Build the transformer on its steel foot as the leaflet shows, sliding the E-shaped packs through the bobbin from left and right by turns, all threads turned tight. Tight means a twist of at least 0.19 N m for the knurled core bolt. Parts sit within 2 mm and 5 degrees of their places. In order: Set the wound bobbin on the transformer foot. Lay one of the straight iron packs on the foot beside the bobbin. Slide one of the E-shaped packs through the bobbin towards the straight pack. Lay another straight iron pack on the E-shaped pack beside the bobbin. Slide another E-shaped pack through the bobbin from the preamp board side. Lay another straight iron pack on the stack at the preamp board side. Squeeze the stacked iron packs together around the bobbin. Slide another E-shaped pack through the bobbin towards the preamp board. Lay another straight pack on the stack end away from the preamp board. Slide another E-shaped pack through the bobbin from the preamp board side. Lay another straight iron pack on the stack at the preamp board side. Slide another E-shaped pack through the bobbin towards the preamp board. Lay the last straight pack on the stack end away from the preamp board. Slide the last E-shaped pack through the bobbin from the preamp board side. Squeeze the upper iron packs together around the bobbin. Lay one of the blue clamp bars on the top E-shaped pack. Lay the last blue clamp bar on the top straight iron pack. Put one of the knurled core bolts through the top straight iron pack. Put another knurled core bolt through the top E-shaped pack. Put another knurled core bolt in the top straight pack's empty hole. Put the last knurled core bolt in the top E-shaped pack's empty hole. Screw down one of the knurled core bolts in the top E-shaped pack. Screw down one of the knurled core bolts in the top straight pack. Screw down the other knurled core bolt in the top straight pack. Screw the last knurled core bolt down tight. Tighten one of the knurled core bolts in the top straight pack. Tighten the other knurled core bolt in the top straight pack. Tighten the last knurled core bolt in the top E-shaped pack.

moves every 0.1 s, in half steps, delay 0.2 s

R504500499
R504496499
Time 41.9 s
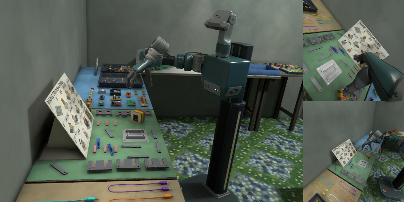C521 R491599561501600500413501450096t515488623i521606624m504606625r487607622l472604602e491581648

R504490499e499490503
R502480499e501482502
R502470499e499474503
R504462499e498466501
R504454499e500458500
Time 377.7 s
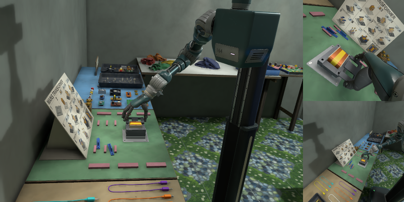C521 R489645564501600499403500475091t522507625i522615620m504611623r486619617l469610598e559567633

R502500495
R502500493498498501500
R503502490
R503502490
R502500489499500498500
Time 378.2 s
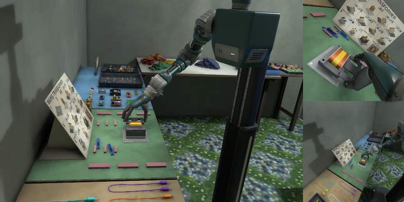C521 R489646563500600499403500474091t522507625i522615620m504611623r486619617l469610598e559568632

R502498489
R503498490
R503500490
R502498489
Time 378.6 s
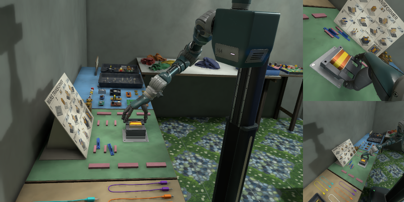C521 R489646561501600498403501474091t522507625i522615620m504611623r486619617l469610598e559569631

R504498488
R504498488498500501500
R503498486
R502498487
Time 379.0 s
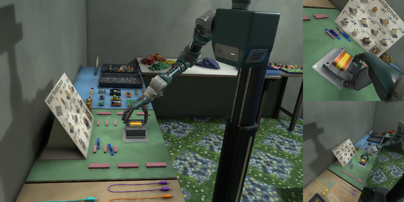C521 R490646559501600498403501474091t522507625i522615620m504611623r486619617l469610598e559571630

R502498489
R504500488
R504498488498500501500
R504498488
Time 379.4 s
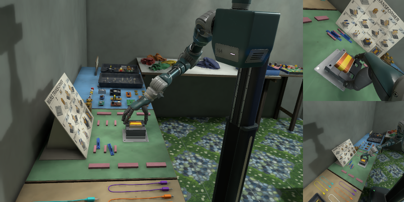C521 R490646557501600497403500474091t522507625i522615620m504611623r486619617l469610598e559572629

R504498488
R503498486
R502498487
R502498489
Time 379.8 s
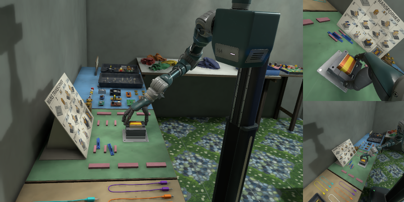C521 R490646555501600496403500474091t522507625i522615620m504611623r486619617l469610598e560574628

R504500488
R504500488t498509499
R504498488t498511499i501502499
R502498489t498515499i502503499m501489502
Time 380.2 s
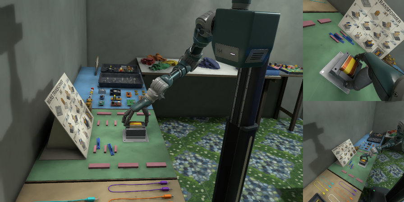C521 R491646552501600496403500474091t521507625i522615620m504611623r486619617l469610598e560576626

R502498489t499520498i502504498
R504498492t499522498i500499500
Rt499522498
hold
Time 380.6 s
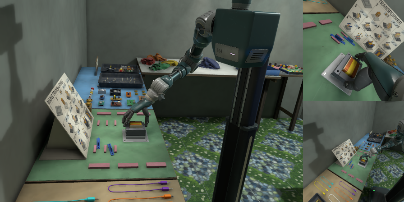C521 R491646550501600496403500474092t521508625i524618619m504612623r486619617l469610598e560577625

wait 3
R501500497
R504500499500498500500
hold
Rt498504500i499496502
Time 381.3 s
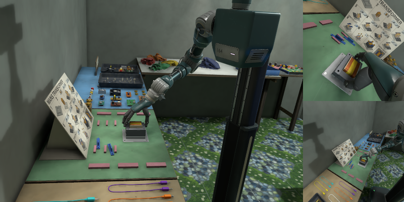C521 R491646550501600496403500474091t521509625i523616619m504613623r486619617l469610598e560577624

Rt498507500
Rt498509500i498496502
Rt498514499i498496502
R504500499t498518499i499496502
Rt495501501i500496502m500504499
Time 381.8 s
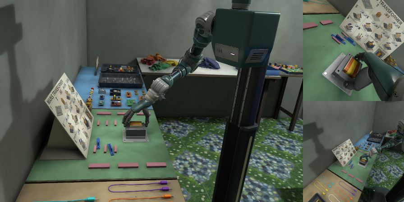C521 R491646549501600496404500474091t520507625i521615620m503612623r486619617l469610598e560577625

Rt494500502i501496502m500506499
Rt494504502i502496502m500506498
Rt496502501i503496502m500503499
Rt499493499i503496502m500499500
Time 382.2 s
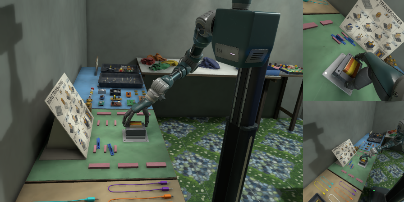C521 R491646549501600496404500474094t516506626i521615620m503617623r486619617l469610598e560577625

Rt501482496m500497501
Rt503478495i501495502
Rt502490498i499495503
Rt501499500i497494502
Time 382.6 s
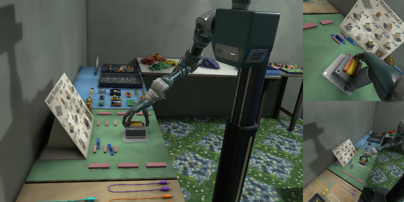C521 R491646550501600496404500474096t515495625i524615620m503617622r486619617l469610598e560577625

Rt500502500i496495502
Rt499501500i496497501
Rt500501501i498502499
Rt500502501i500504498
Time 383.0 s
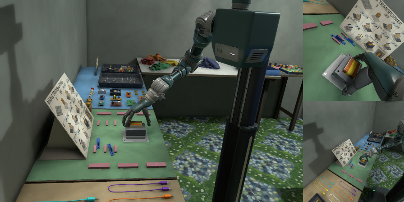C521 R491646549501600496404500474096t516490623i521613621m503616623r486619617l469610598e560577625

Rt500501500i503504498
Rt499497499i502490504m501490502r501488505l503494504
R502488499i501487505m501490503
R502476499i500487505
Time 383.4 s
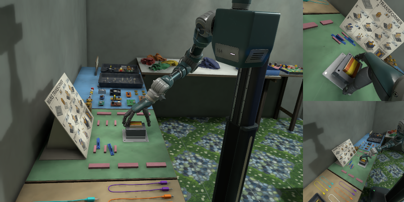C521 R492646550501600496404500473096t516491624i521615620m503616623r486619617l469610598e560577625

R505468507i500491504m500494502
R501462515i500497501e486468526
R500466517i500499500m500499500e487468528
R498474513i500503499m500501499e490474520
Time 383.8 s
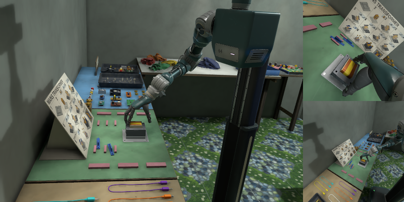C521 R491641551501600496404500474096t515488623i521600626m504606626r487608622l472604602e559575626

R498486505i500505498
Ri500505499m500501500
Ri500503499
hold
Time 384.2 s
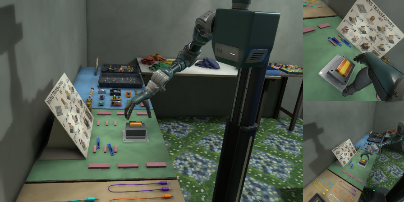C521 R491636553501600496404500473096t515488623i521604625m504606625r487607622l472604602e557570631

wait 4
R503498497500488500500
R502498495500472500500
R500500494501460502500
R499500492501452502500
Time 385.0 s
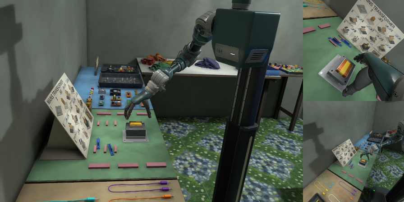C521 R491636553501600496405500470096t515488623i521606624m504606625r487607622l472604602e556569631

R500498489501448502500
R500498489500448500500
R502498489500448500500
R501498491500448500500
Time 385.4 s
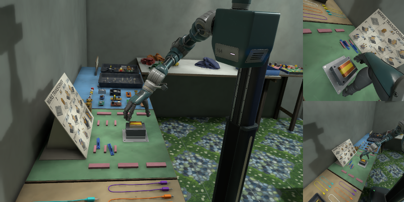C521 R491636552501600498420500440096t515488623i521606624m504606625r487607622l472604602e544557636

R501498491501450502500
R500498494501450502500
R502498493501452502500
R500498494501456502500
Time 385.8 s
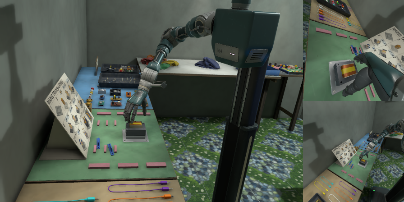C521 R491636550502600499449500414096t515488623i521606624m504606625r487607622l472604602e528544636

R502502493502456499500
R504502492502456499500
R505502490500458500500
R505504492499460503500
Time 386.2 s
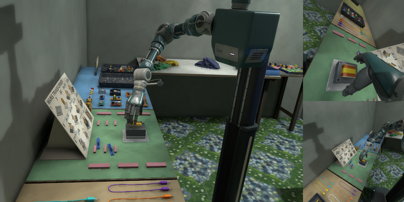C521 R490637550502600500480500402096t515488623i521606624m504606625r487607622l472604602e520540632

R504514492501466502500
R504526494500476500500
R503532497500488500500
R502532499
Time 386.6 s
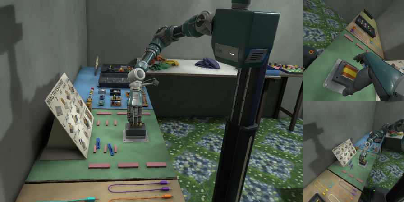C521 R490638548501600500509500400096t515488623i521606624m504606625r487607622l472604602e519544630

R504520499
R504506499
hold
hold
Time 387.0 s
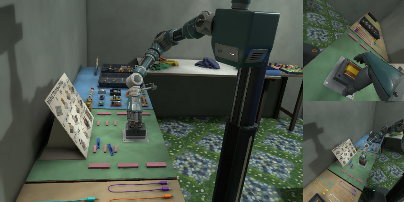C521 R490644548501600500515500401096t515488623i521606624m504606625r487607622l472604602e519550627

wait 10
R504500499
hold
hold
hold
hold
hold
R502508499
R502516499
R503518501
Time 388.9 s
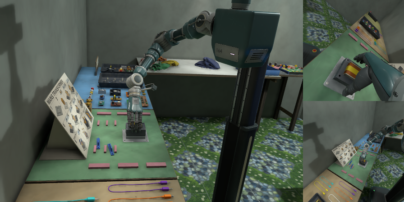C521 R490645548501600500515500401096t515488623i521606624m504606625r487607622l472604602e519550627

R503516501
R502510499
hold
hold
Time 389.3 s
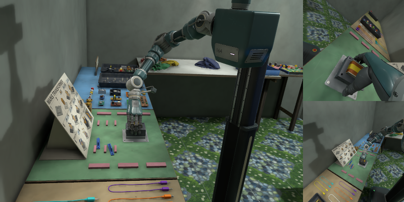C521 R490649548501600500515500401096t515488623i521606624m504606625r487607622l472604602e519552626

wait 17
Rt500508502i500492502m500497500r500496500l500498501
Rt500514502i500487502m500491500r500490500l500494503
Rt500515501i500485501m500488500r500488500l500492504
Rt500511500i500502500m500488500r500489500
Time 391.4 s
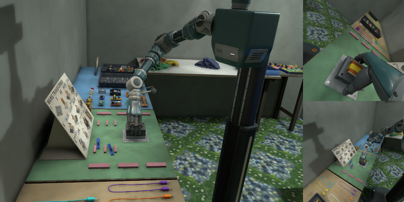C521 R490649548501600500515500401096t515492624i521601625m504604625r487604622l472603603e519553626

Rt500507500m500488500r500488500l500495502
Rt500501500i500497500m500501500r500501500l500495502
Rt500506500i500492500m500501500r500499500
Rt500511500i500491500m500499499
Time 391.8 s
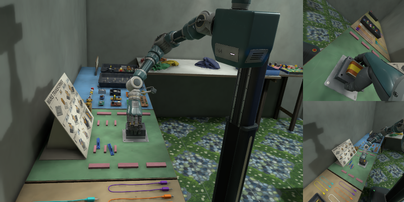C521 R490649548501600500515500401079t516503625i521600626m504594626r487594622l472594607e519553626

Rt500512501m500496500
Rt500513500i500492501m500494500l500497501
hold
Ri500491501r501497500
hold
hold
Rt499513500l501498501
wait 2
Rl500499500
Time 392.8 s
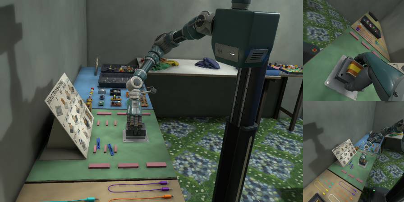C521 R490649548501600500515500401075t515504625i521595625m504595625r488595621l472593608e519553626

Rt500513500
hold
Rr500497501l499499501
hold
Rm501495500l499499500
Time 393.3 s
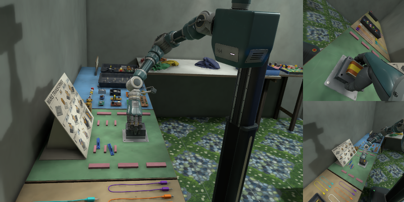C521 R490649548501600500515499401075t515504625i521595625m504595625r488595621l473592608e519553626

Rr500498500l500498501
Rr500499500
Rm500495500
Rr500498500l500501500
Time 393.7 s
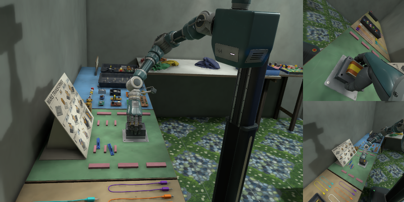C521 R490649548501600500515499401075t515504625i521595625m504595625r488595622l472593608e519553626

hold
Ri499492501l500499500
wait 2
Rl499499500
hold
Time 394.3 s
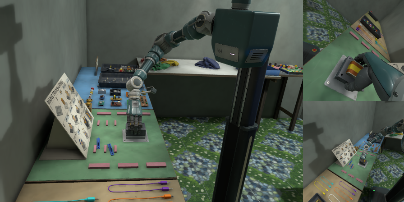C521 R490649548501600500515499401075t515504625i521595626m504595625r488595622l473592608e519553626

Rl499500500
hold
hold
hold
Rt501513500
hold
hold
Rt500513500
Ri500491501
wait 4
Rl499501500
hold
hold
Rl500501500
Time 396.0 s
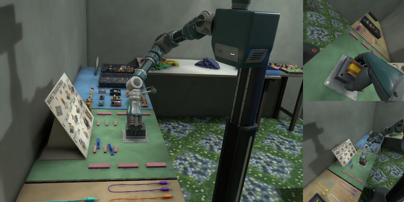C521 R490649548501600500515499401075t515504625i521595626m504595625r488595622l472593608e519553626

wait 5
Rr499498500
hold
Rt501512500i500492501
Rt500506500i500496500m500498500r500499500
Rt500499500i500501500m500501500r501500500
Rr501501500
Rt500498500i500501500m500501500r500502500l500502499
Rt500498500i500502500m500502500r500502500l500503499
Rt500497500i500503500m500503500r500503500l500504498
Rt500489499i500507499m500509500r500508500l499509495
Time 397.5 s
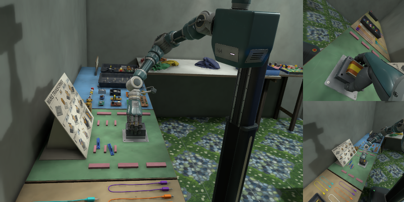C521 R490649548501600500515500401080t515502625i521597625m504597625r487597621l472594608e519553626

Rt500487499i500507499r500509500l499510495
Rr500506500
Rt500496499
Rl500501499
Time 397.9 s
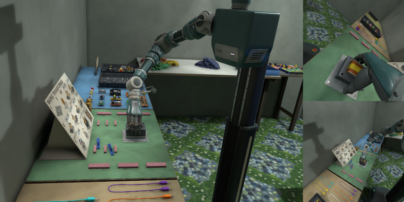C521 R490649548501600500515500401096t515490624i522606624m504606625r487606621l472602604e519553626

hold
hold
Rl500499501
hold
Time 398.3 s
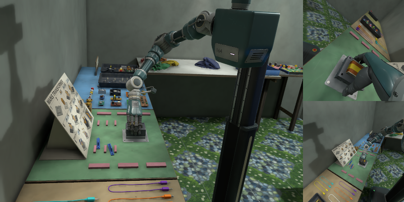C521 R490649548501600500515500401096t515488623i522606624m504606625r487607621l472604602e519553626

Rl500500501
hold
hold
hold
Rl500502499
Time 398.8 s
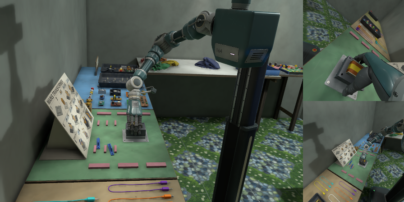C521 R490649548501600500515500401096t515488623i522606624m504606625r487607621l472603603e519553626

hold
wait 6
R504482499
R504464499
R504452499
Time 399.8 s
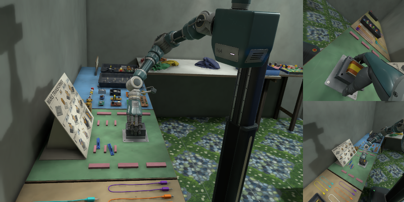C521 R490649548501600500515500401096t515488623i522606624m504606625r487607621l472605602e519553626

R504448499
R502456499
R502470499
R502484499
